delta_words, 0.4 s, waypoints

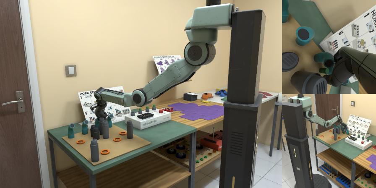R -275 523 1478, 38 92 8, -60 17 78, 18, tips 19 30 149, 20 82 150, 8 52 89, -13 49 80. Base. Camera 584, 0 21 98, 100 2 0

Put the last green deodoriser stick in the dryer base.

R right 1 down 8 near 1 tipaway 0 close 18t501510499i501489499m500500499r500500500 B500500500
